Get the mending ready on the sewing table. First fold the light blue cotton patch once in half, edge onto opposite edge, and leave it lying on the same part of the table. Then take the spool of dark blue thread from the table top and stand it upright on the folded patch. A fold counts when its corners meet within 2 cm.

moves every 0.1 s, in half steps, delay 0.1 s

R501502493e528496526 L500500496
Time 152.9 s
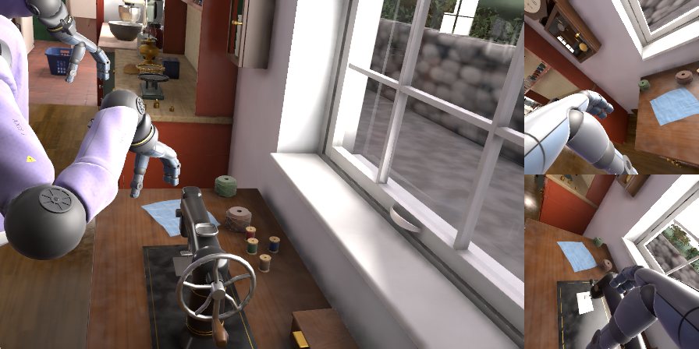C522 R457602471503600498555500583083t517489604i526592607m507592607e441578374 L395568551500600501447501415083t517511604i526408607m507408607e318536563

Re529498527
R503502494
R510502490e533480523
R515502490498502501500e540472523
R521502488497504502500e548460524
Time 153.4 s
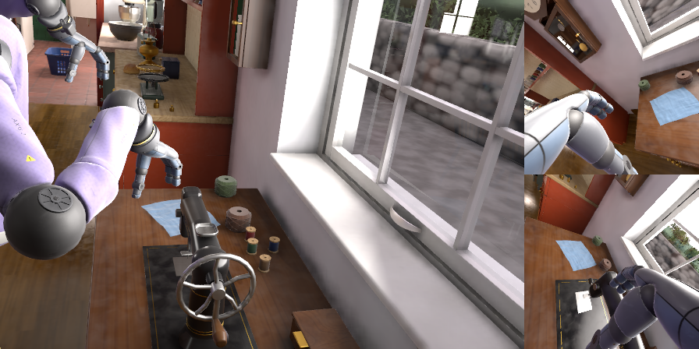C522 R458603471502600497555501583083t517489604i526592607m507592607e442577374 L395568551500600501447501415083t517511604i526408607m507408607e318536563

R527500487496506500500e550454525
R532498487493506499500e555444525
R537496489493508499500e558434527
R542492488493508499500e559424529
R544488492495510498500e560414531
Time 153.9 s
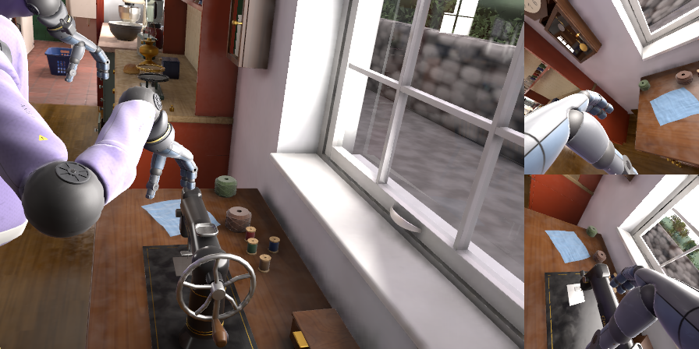C522 R467602469502600490561506579083t517489604i526592607m507592607e449568375 L395568551500600501447501415083t517511604i526408607m507408607e318536563

R546484497494510497500e563402536
R547480502494510497500e564394549
R550476507495510496500e562388557
R549472514495510496500
R545468523497510495500
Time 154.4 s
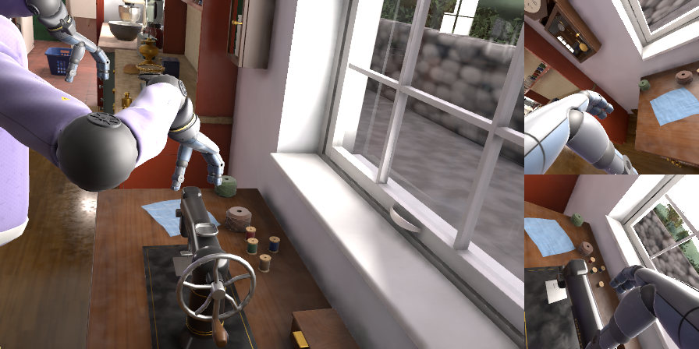C522 R480596472504599484569508572083t517489604i526592607m507592607e458552381 L395568551500600501447501415083t517511604i526408607m507408607e317536563

R541466532499510494500
R535464542499508494500e543374595
R528464551502508495500
R518466561503506496500
R513466568504504495500
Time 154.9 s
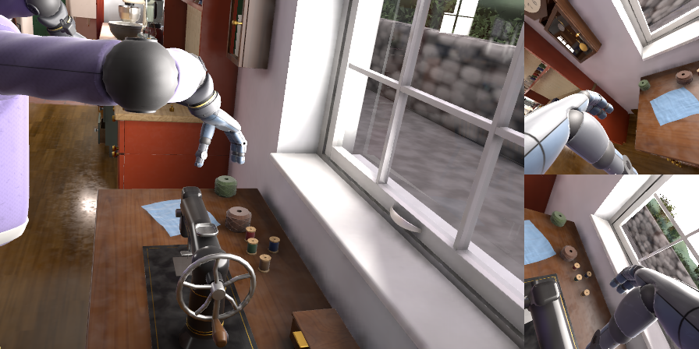C522 R488586486508598484575505566083t517489604i526592607m507592607e466529397 L395568551500600501447501415083t517511604i526408607m507408607e317536563

R502470574505504497500
R493472577506502499500
R484476582507500501500
R476480584508500502500
R469486581508500502500
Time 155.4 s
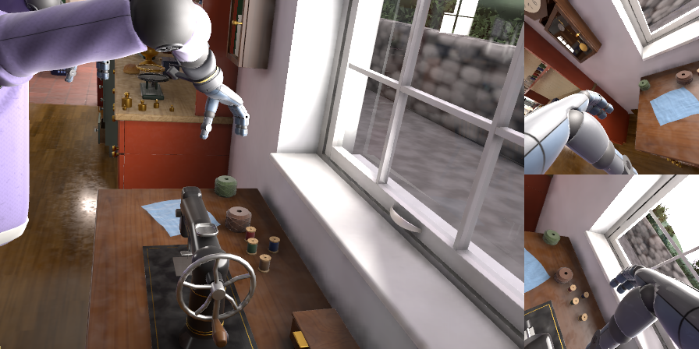C522 R485579509508599489576501565083t517489604i526592607m507592607e466515420 L395568551500600501447501415083t517511604i526408607m507408607e318536563

R463490578508500502500
R458492573509498504500
R457496567509498504500
R458498560507498505500
R458500553506498506500
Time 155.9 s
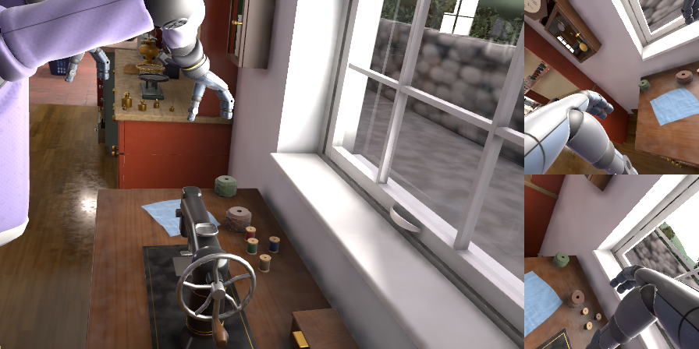C522 R474577530504600496575499566083t517489604i526592607m507592607e463510439 L395568551500600501447501415083t517511604i526408607m507408607e318536563

R462502544505498504500
R468502534505498504500
R474504523505500504500
R481502515504500503500
R490502506
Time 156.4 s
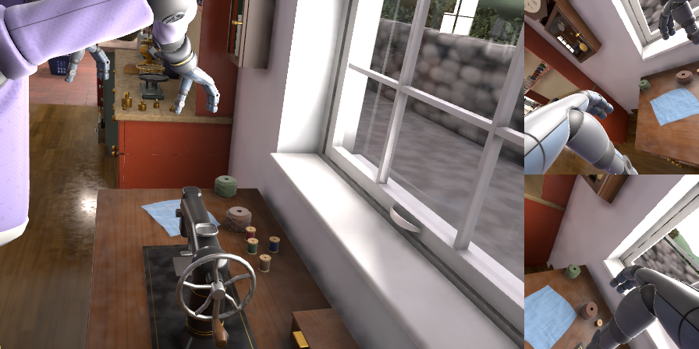C522 R465578540500600500574500567083t517489604i526592607m507592607e460510448 L395568551500600501447501415083t517511604i526408607m507408607e318536563

R497502499
hold
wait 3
R502502492
R503502489
R503502489
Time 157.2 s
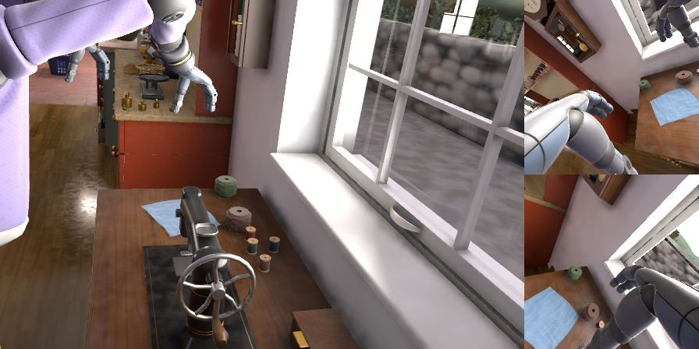C522 R465578541500600500574500567083t517489604i526592607m507592607e460510448 L395568551500600501447501415083t517511604i526408607m507408607e318536563

hold
hold
hold
R502504495 L503506496
R502514495e485508538 L503514496e487540510
R502526495e484518541 L502524495e490560510
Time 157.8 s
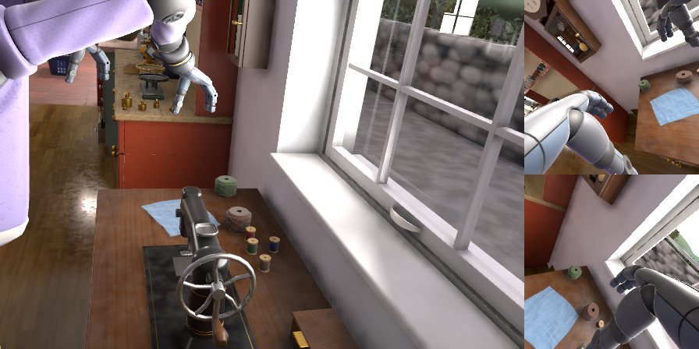C522 R465579540500600500574500567083t517489604i526592607m507592607e460510448 L395569551501600501447501415083t517511604i526408607m507408607e318538563

R502534495e487532539 L500534496e491570512
R503540496e492540539 L503540496e492574514
R502550495e493546541 L502550495e492580514
R502556495500500500500e494548542 L502556495e492584514
R502554495e494548542 L502552495e492578514
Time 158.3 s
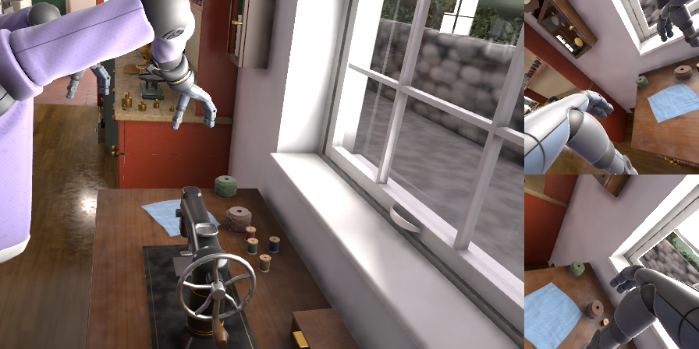C522 R465592540500600500574500567083t517489604i526592607m507592607e460519450 L395581551500600501447501415083t517511604i526408607m507408607e320557564

R500550496e495546540 L503550496e492574514
R500544496e495544540 L501544497e490568515
R502546495e496544539 L500544496e490568515
R502540495e495542537 L502540495e492562514
R502542495e496544539 L502542495e492562514
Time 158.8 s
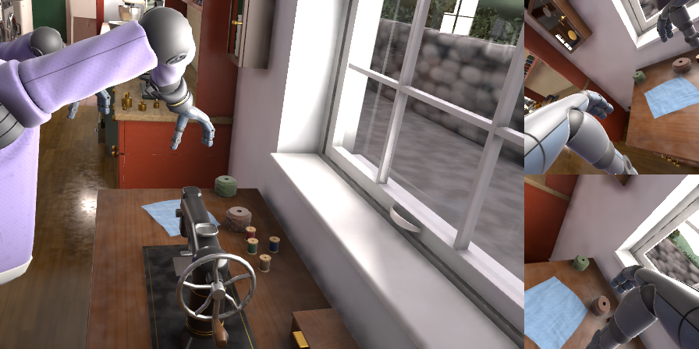C522 R465604541500600500574500567083t517489604i526592607m507592607e462529451 L395594551500600501447501415083t517511604i526408607m507408607e323574566

R502542495e498542538 L503542496e490562515
R502540495498500501500e498542538 L503540496e490560515
R502538495e497540536 L500536496e491556517
R502542495e498542538 L500542496e491560517
R502542495e498542538 L501540497e491558517
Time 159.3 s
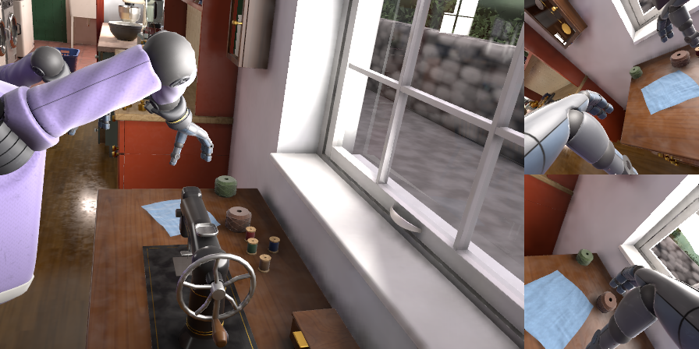C522 R465615541499600499574501567083t517489604i526592607m507592607e463539453 L395605551500600501447501415083t517511604i526408607m507408607e326588568

R500540496e498540538 L502540495e490552519
R500540496e500542537 L502540495e489546522
R502544495e500544537 L500544496e486542524
R502542495e502542536 L500542496e487538526
R502540495e502542536 L500540496498500501500e487536526
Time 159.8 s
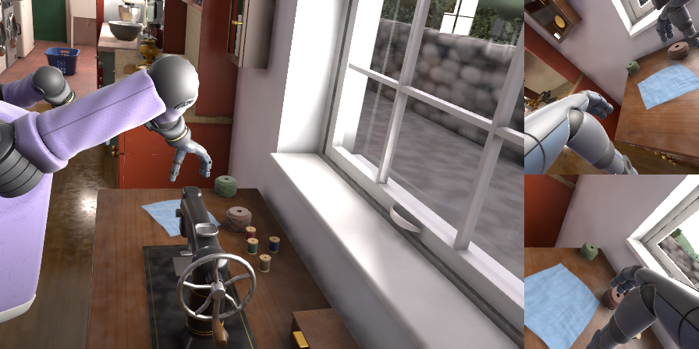C522 R465626541499600499574501567083t517489604i526592607m507592607e465549454 L396616551501600501447501415083t517511604i526408607m507408607e328598571

R502542495e502542536 L500540496e487536526
R502542495e500540537 L502542495e487536526
R502540495502500499500e500538537 L502540495e487534526
R499534494e500536532 L500534496e487532526
R499524494e499532530 L500524496502500499500e491530525
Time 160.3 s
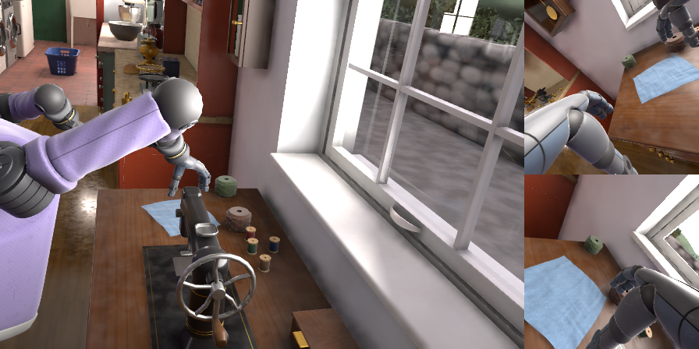C522 R465636541500600500574500567083t517489604i526592607m507592607e468558455 L395626551500600500447500415083t517511604i526408607m507408607e331605576

R501514493 L499514494e488522520
hold
hold
R500502496
hold
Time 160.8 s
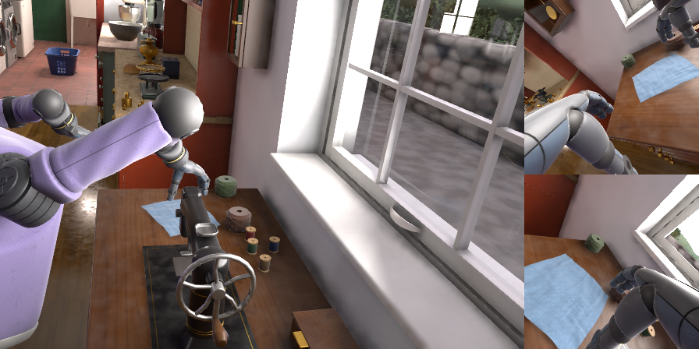C522 R465638540500600500574500567083t517489604i526592607m507592607e468560454 L395628550501600501446501416083t517511604i526408607m507408607e332607577

hold
R503506496t500505501i500494500m500494500 L514508501500504500500t500495501i500506500m500506500e475496512
R504508495t500511501i500488500m500488500e500514532 L530514509500508500500t500489501i500512500m500512500e473482513
R505510497t500511501i500488500m500488500e504522532 L553522521500514500500t500489501i500512500m500512500e476476511
R507514501t500513500i500488500m500488500e507526533 L572532531500518500500t500487500i500512500m500512500e488492507
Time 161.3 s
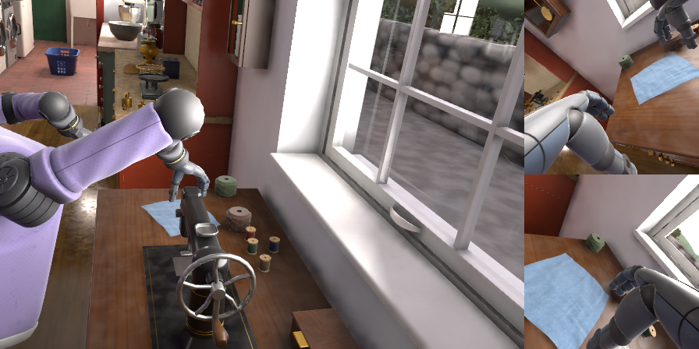C522 R465639540500600500574500567068t517498606i526582607m507582607e469562454 L401631553500600501442501419068t517502606i526418607m507418607e331602578

R510520501t500512500i500488500m500488500e504526537 L584536536500522500500t500488500i500512500m500512500e500514500
R512524500t500505500i500496500m500496500e505528538 L587538537500524500500t500495500i500504500m500504500e509526495
R513526502t500506500i500496500m500498500e507532537 L587538537500524500500t500494500i500504500m500502500
R514528504t500505500i500495500m500495500e510540535 L589538537500524500500t500495500i500505500m500505500
R514528504t500503500i500497500m500498500e509540536 L589540537499524498500t500497500i500503500m500502500
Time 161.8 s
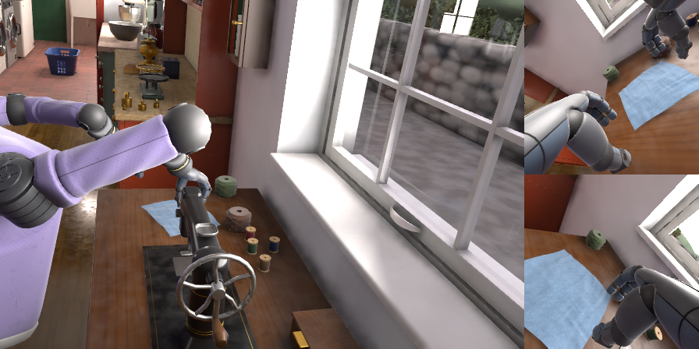C522 R468645542500600500574500567046t517510606i526572607m507572607e473570455 L424640564499600501426500433046t517490606i526428607m507428607e338604574

R513526502t500506499i500495499m500497499e505532534 L589540537499524498500t500494499i500505499m500503499
R507520501502500499500t500501500i500498500m500499500 L584538536500522500500t500499500i500502500m500501500
R507516501t500504500i500496500m500498500 L577536533500522500500t500496500i500504500m500502500e550510458
R506510499t500499500i500499500 L559526524501516497500t500501500i500501500e541502463
R503508498t500499500 L540514514501510497500
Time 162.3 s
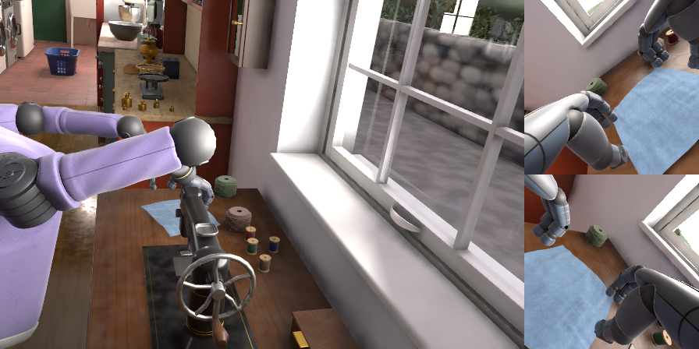C522 R470650544500600500574500567038t517514605i526568607m507568607e474574457 L445649574499600500415499448038t517486605i526432607m507432607e350606564

L517510502
hold
L500502496
hold
hold
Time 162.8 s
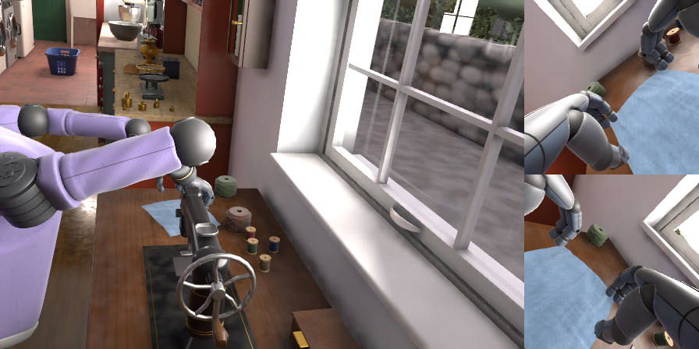C522 R470650544500600500574500567039t517513605i526568606m507568606e474575457 L448650575500600500414500450040t517487605i526432606m507432606e352606562

R498514497500502500500 L494512494502502499500
R495528496502504499500 L490526494
R493542495501506497500 L486542496501504497500
R491546496501506497500 L488548495
R494540497 L490542494
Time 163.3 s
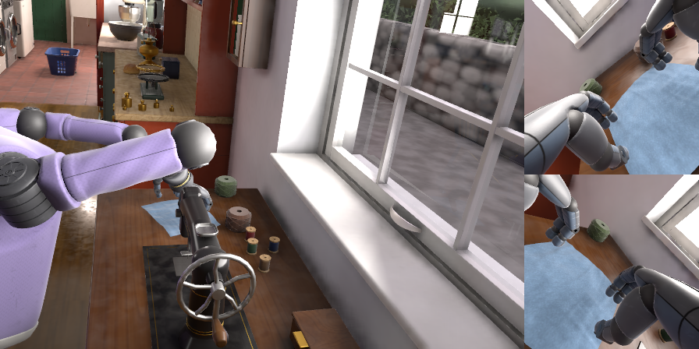C522 R468658544501600501577498564039t517513605i526568606m507568606e474578461 L446658575501600501412501452040t517487605i526432606m507432606e350611564

R498532497 L494530494500502500500
R502522495 L497520495
R502516495 L498514497
L498508497
hold
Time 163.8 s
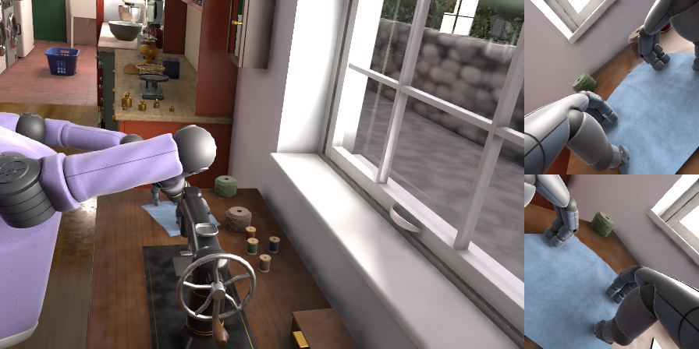C522 R468662544502600501577498564040t517513605i526568606m507568606e475580463 L445662575501600501412502453040t517488605i526432606m507432606e349614564

hold
Rt500505500i500495500m500495500 Lt500495500i500505500m500505500
hold
Ri500495500m500495500 Li500505500m500505500
Rt500504500i500495500m500495500 Li500505500m500505500
Rt500504500i500495500m500495500 Lt500496500i500505500m500505500
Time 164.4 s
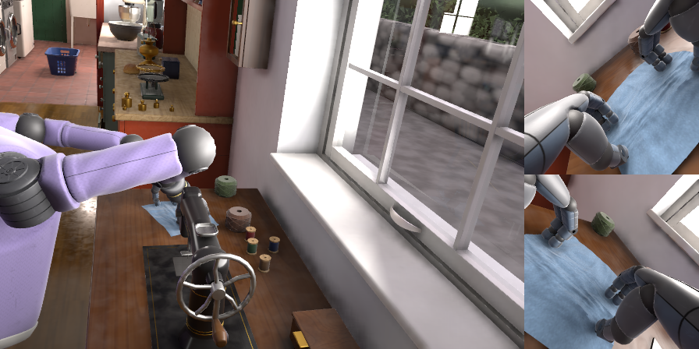C522 R468662544501600501577498564032t517515605i526563606m507563606e475580463 L445662575501600501412501453033t517486605i526437606m507437606e349614564

Rt500499500i500495500m500495500 Lt500501500i500505500m500505500
Rt500499500i500495500m500495500 Lt500501500i500505500m500505500
Ri500495500m500495500 Li500505500m500505500
Ri500495500m500495500 Li500505500m500505500
Ri500495500m500495500 Li500504500m500504500
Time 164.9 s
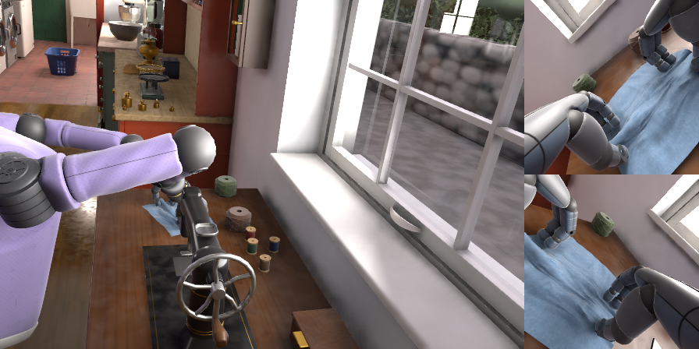C522 R468662544501600501577498564025t516515605i526555606m507555606e475580463 L445662575502600501412502453026t517486605i526445606m507445606e349614564

Rt500502500i500497500m500497500 Li500504500m500504500
Rt501506500i500498499m500499500 Lt500496500i500501500m500499500
Rt501511499i500496498m500498499 Lt500492500i500503499m500501500
Rt501513498i500494498m500497499 Lt501488499i500505498m500502499
R503504496t501511498i500494498m500497499 L498506497t501488499i500506498m500503499
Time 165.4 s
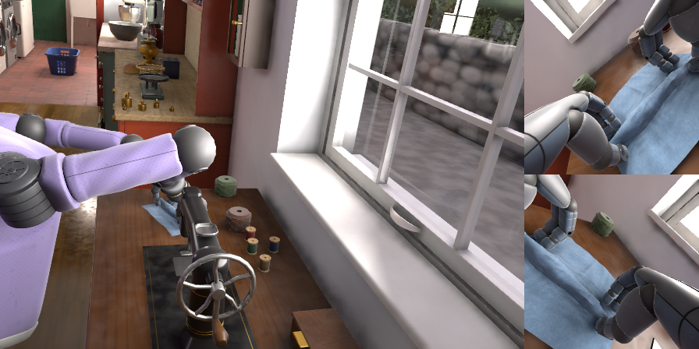C522 R468662544501600501577498564014t517521605i526550606m507550606e475580463 L445662575501600501412502453020t517484605i526449606m507449606e349614564

R503500496t500508499i500494499m500498500 L498500497t501489498i500506498m500503499
R500496496t500505499i500495499m500498500 L498498497t500492499i500505499m500502500
R500496496 Lt500495499i500505499m500502500
Rt499500502i500504502m500504502 Lt500496499i500505499
Lm500502500
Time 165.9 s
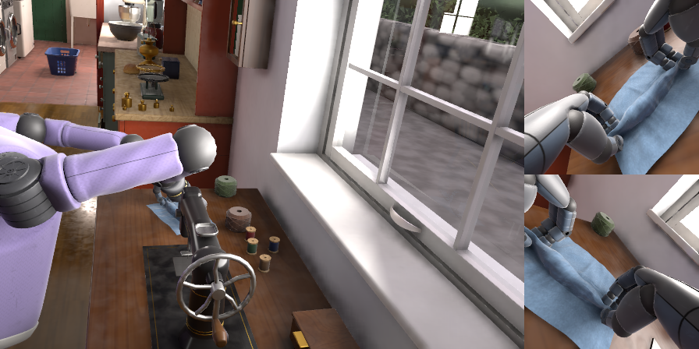C522 R468662544501600501577498564000t517530603i526545605m507545605e475580463 L445662575501600501412501452001t517471604i526455604m507455604e349614564

Rt499500502 Lt500497500i500504499
Rt500501500i500498500m500499500 Li500504499m500501501
Rt500501500i500501500m500501500 Lt500497500
Ri500501500m500501500 L498500492t500496499i500505499m500502500
R501502497 Lm500502500
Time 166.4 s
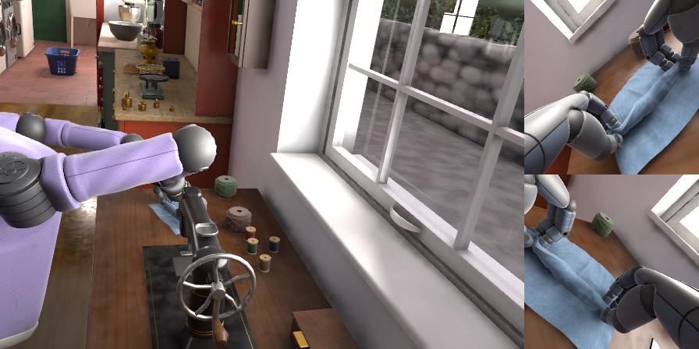C522 R468662544502600501577498564003t517530606i526549606m507549606e475580463 L445662575501600501412502452000t517470604i526457605m507457605e349614564

Lt500497499i500504499
R498500497 L498500497t500499500i500502499m500501500
Rt500502500i500498500m500498500 Lt500500501i500501500m500500501
Rt500505500i500495500m500495500 Lt500501501
Ri500495500m500495500
R503494498t500505500i500495500m500495500 L500494496i500501500
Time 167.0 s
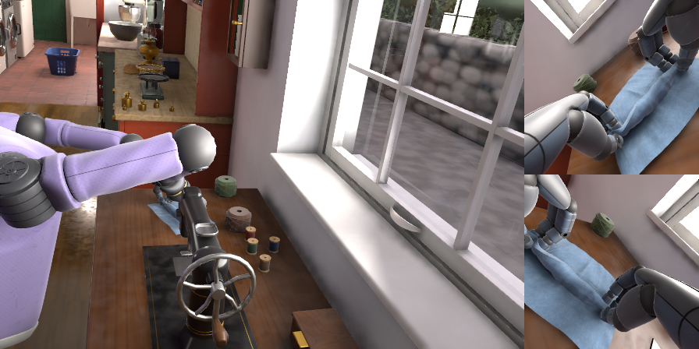C522 R468662544501600501577498564000t517533606i526547607m507547607e474580463 L445662575501600501412502452000t517471605i526458606m507458606e349614564

R506484499t500506500i500494500m500494500 L502484499
R507472501 L504474500
R510462501t500504499i500497499m500497499 L507466501m500501500
R511458503t500506498i500496498m500496498 L508460502
R511456503 L509460504
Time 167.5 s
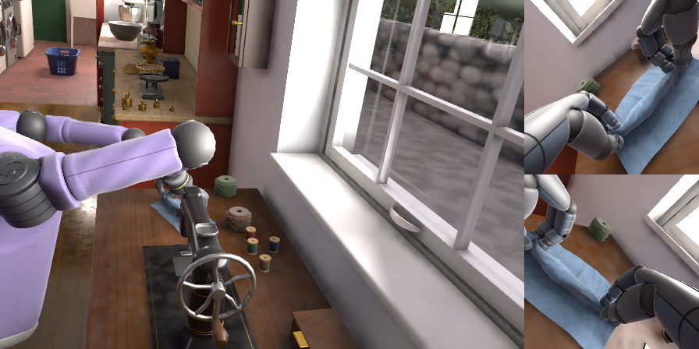C522 R469655546502600501577498564000t517533607i526544608m507544608e474576461 L447655576501600501412502452000t517472605i526458606m507458606e351610563

R511458503 L507460505
R511458503e492494518 L508460502
R510464501e496506521 L505466502
R509472500e497510520 L504474500e508484493
R506484499e496508523 L502484499
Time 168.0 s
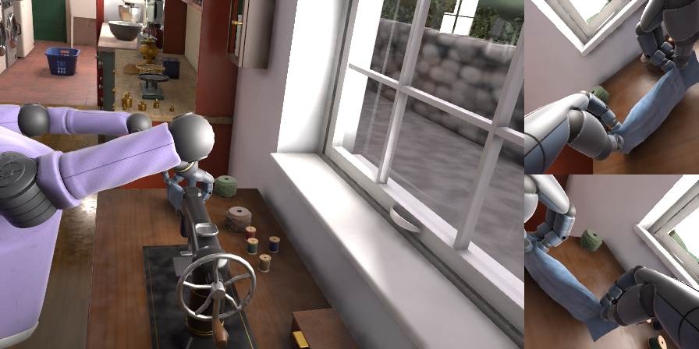C522 R472644547502600501577498564000t517533607i526544608m507544608e474574458 L449645578501600500412501452000t517472605i526459606m507459606e353604561

R503494496
hold
hold
hold
hold
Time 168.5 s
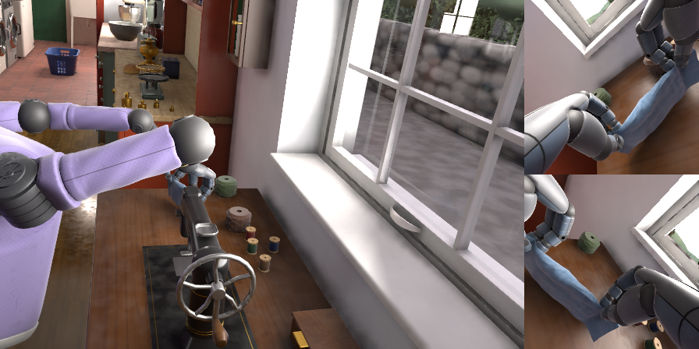C522 R472642548502600501577498564000t517533607i526544608m507544608e474574458 L449644578501600501412501452000t517472605i526459606m507459606e353603561

hold
hold
hold
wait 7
R500512496 L496512493
R496524493 L491522489
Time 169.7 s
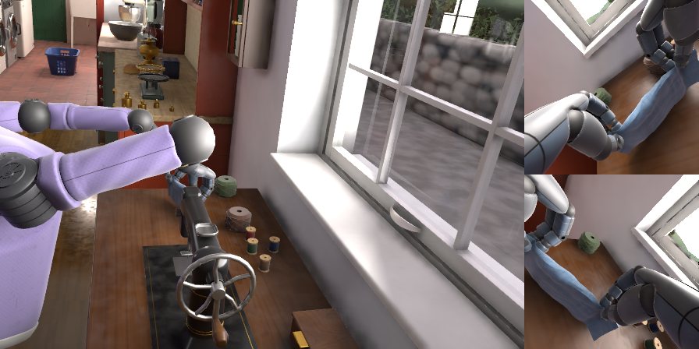C522 R472643548502600501577498564000t516533607i526544608m507544608e474574458 L449644578501600501412502452000t517472605i526459606m507459606e353603561

R487532484 L480524481
R478530478 L469520474
R470524471 L463518470
R465520469 L463518470
R464520468 L466520471
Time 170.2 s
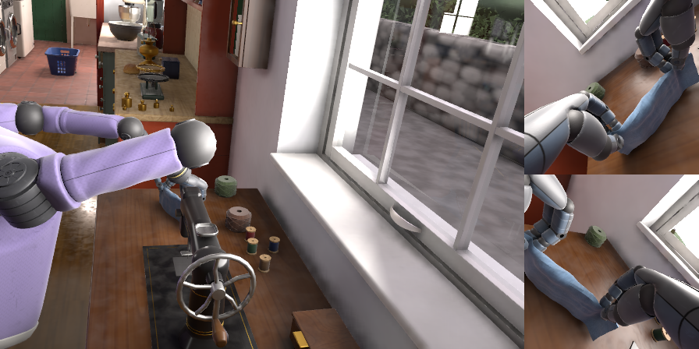C522 R466650543502600501577498564000t516533607i526544608m507544608e475576458 L442650572502600501412502452000t517472605i526459606m507459606e346607568

R467524470 L467524473
R471526473 L470526475e473518517
R475528475 L476526477
R478528478 L479526479
R482528480 L480526481
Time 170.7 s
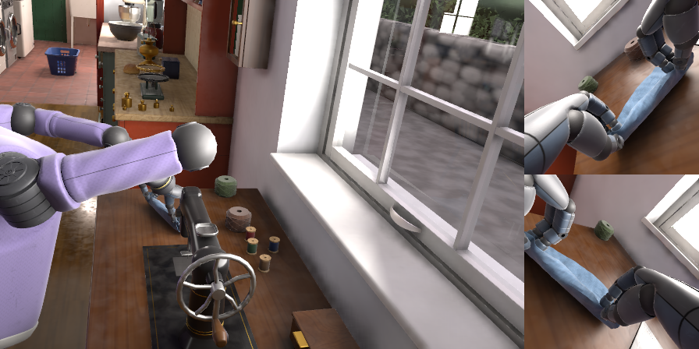C522 R458657537502600501577498564000t516533607i526544608m507544608e475578459 L435657567502600501412502452000t517472605i526459606m507459606e340610572

R485524485 L483522486
R488520486 L487518489
R494514490 L492512490
R499506494
hold
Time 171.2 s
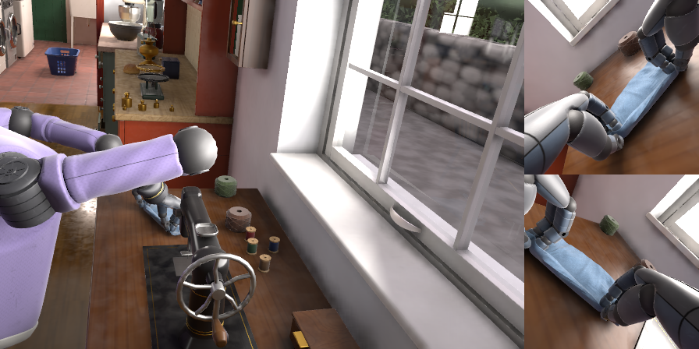C522 R455661535501600501577498564000t516533607i526544608m507544608e475580460 L432660565501600501412502452000t517472605i526459606m507459606e338613572

hold
hold
L501500497
hold
L501500497
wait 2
R499500494
R496498493t500501499i500502499m500502499
R496494493t500492500i500512500m500512500
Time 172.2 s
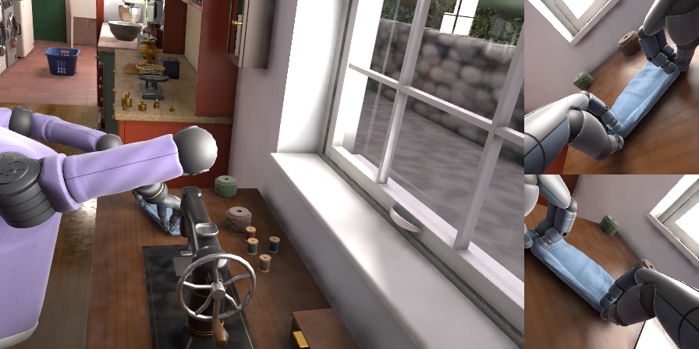C522 R454660534501600501577498564000t516533607i526545608m507545608e475580460 L432660565501600501412502452000t517472605i526459606m507459606e339613572

R496488493t500485499i500518499m500515499
R498480492m500514499
R499476494i500509499m500509499
R500478496
R500486496
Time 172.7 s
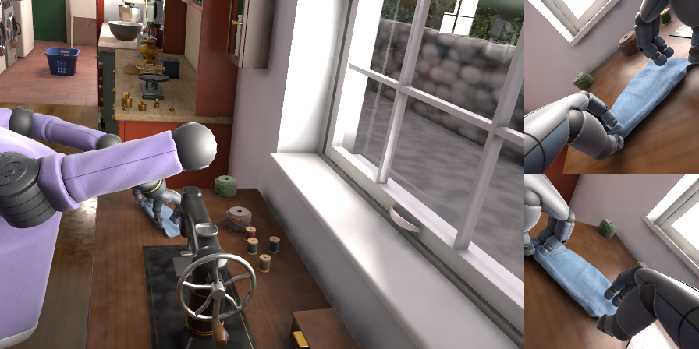C522 R453655534502600501577498564028t516519606i526562607m507562607e475577458 L432660565501600501412502452000t517472605i526459606m507459606e339613572

R500494496 L501502497
hold
hold
L500500496
R500502496500498500500
R492504498500488500500e499510523
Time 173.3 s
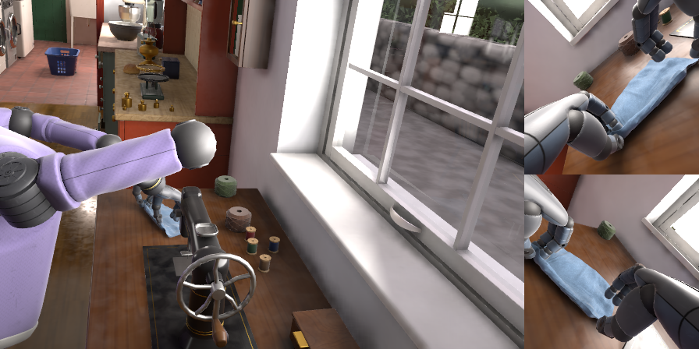C522 R453654534501600501576498564029t516518606i526563607m507563607e475576458 L432660565501600501412502452000t517472605i526459606m507459606e339613572

R481508499500478500500
R473514501501474502500
R470516503500478500500
R478522501500488500500
R488524500
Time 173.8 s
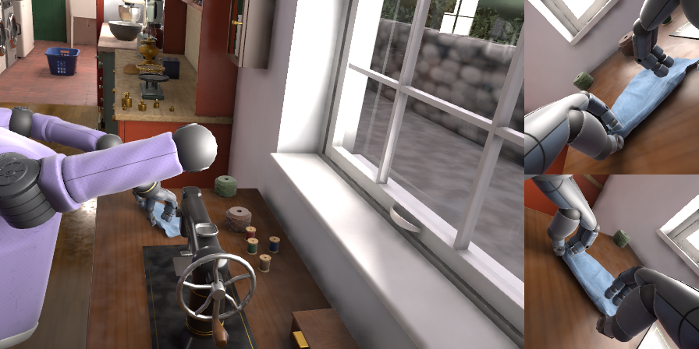C522 R447658535501600501563498577029t516518606i526563607m507563607e475579460 L432660565502600501412502452000t517472605i526459606m507459606e339613573

R496520497
R498514497
R496508493
R493504488
R490502485
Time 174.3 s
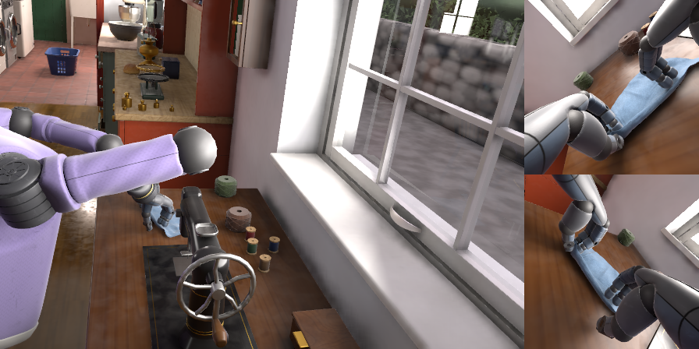C522 R445661534501600501564498577029t516518606i526563607m507563607e475580462 L432660565501600501412502452000t517472605i526459606m507459606e339613573

R488500486
R488500486
R489498488
R494490490
R499478489
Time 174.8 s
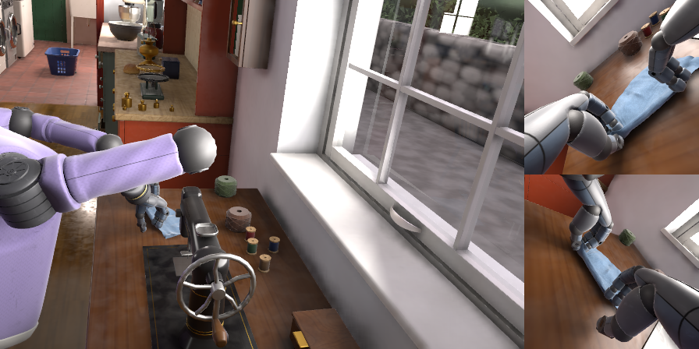C522 R442660532501600501564498577029t516518606i526563607m507563607e475580462 L432660565501600501412502452000t517472605i526459606m507459606e339613573

R506468490
R510466492
R506478494
R503492496
hold
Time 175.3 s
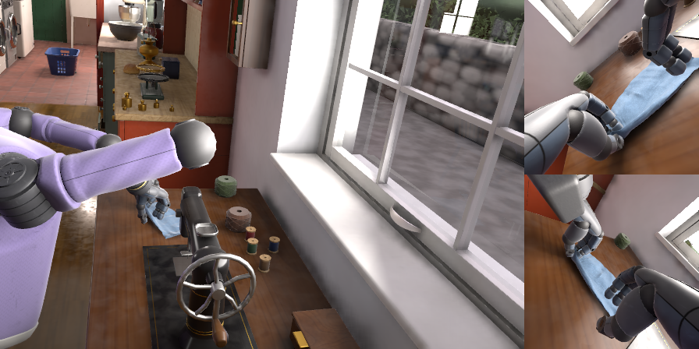C522 R443653531501600501564498577029t516518606i526563607m507563607e475576458 L432660565501600501412502452000t517472605i526459606m507459606e339613573

hold
R509504500500502500500t500495500i500505500m500505500
R515506503500504500500t500483500i500517500m500517500
R521506504500506500500t500476500i500524500m500524500
R522506506500508500500
R523508508500508500500
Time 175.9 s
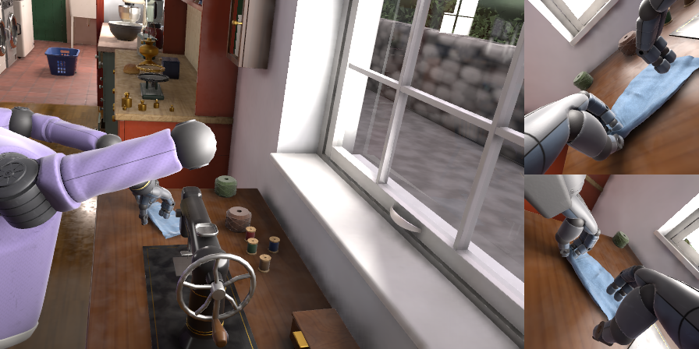C522 R446654533501600501566499575066t516499607i526581607m507581607e475576458 L432660565501600501412502452000t517472605i526459606m507459606e339613573

R523508508500508500500
R524508507500508500500
R524506507500508500500
R524506507500508500500
R523508508500508500500
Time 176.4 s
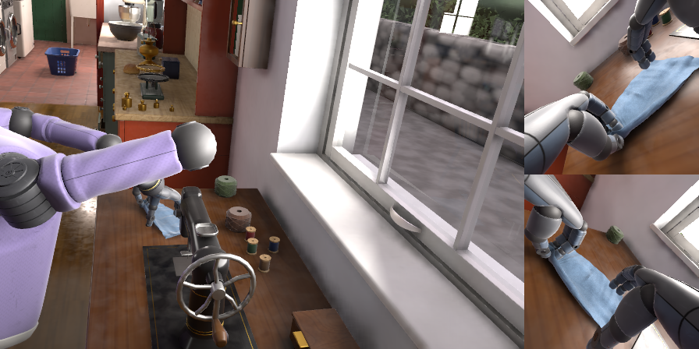C522 R452655536501600501572499570079t516494606i526588607m507588607e475577459 L432660565501600501412502452000t517472605i526459606m507459606e339613573

R522510506500508500500
R519512505500508500500
R513514502
R509518500500502500500
R505520497
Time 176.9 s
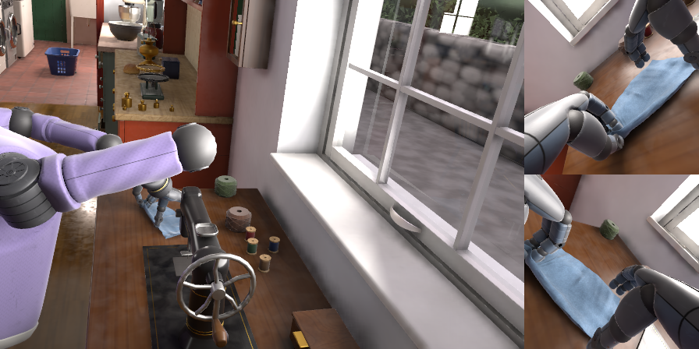C522 R457658538500600501576499565079t516493606i526588607m507588607e475579461 L432660565501600501412502452000t517472605i526459606m507459606e339613573

R501520497
R501516497
R501514497
hold
R502504495
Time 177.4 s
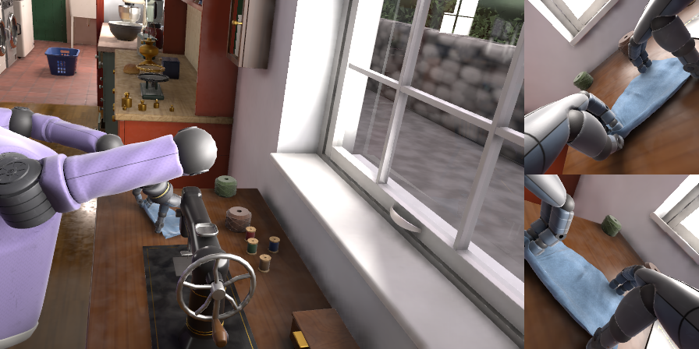C522 R457663539500600501576499565079t516493606i526588607m507588607e475581462 L432660565501600501412502452000t517472605i526459606m507459606e339613573

hold
hold
R502504495
R502506495
Ri500499500m500499500
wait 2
Rt500512500i500488500m500488500
Rt500508501i500499500m500499500
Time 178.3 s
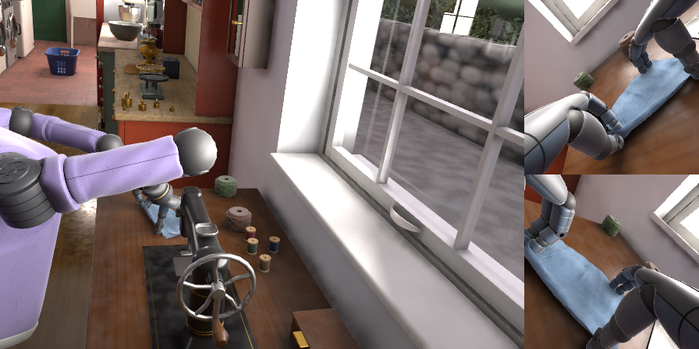C522 R457663539501600501576498565069t516499606i526583607m507583607e475581462 L432660565501600501412502452000t517472605i526459606m507459606e339613572

R500506496t500505501i500496500m500498500
Rt500509500i500492500m500496500
Rt501511500i500489500m500494500
hold
Rt501511500i500491500m500496500
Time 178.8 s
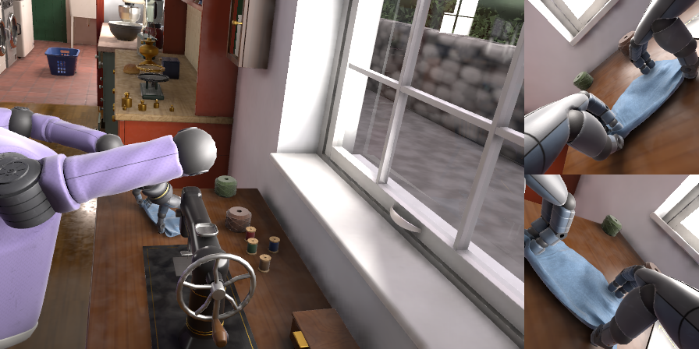C522 R457662538500600501576499565056t516506606i526577607m507577607e475581462 L432660565501600501412502452000t517472605i526459606m507459606e339613572

Rt501511499i500491499m500496500
Rt501511499m500496500
Rt501510499i500492499m500496500
Rt500507499m500496500
Rt500504499i500495500
